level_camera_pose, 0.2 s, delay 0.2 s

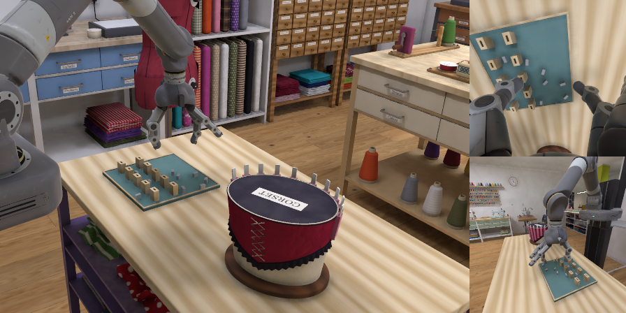R -152 620 1440, 0 100 0, 92 0 40, 90, tips 0 -56 179, 30 125 157, 0 58 181, -30 125 157. Base. Camera 1520, 2 42 91, 100 -4 0
R462655610500600500592500540090t500500500i500500500m500500500r500500500 B500500500

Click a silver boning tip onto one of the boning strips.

R462655610500600500592500540152t500464497m500533497
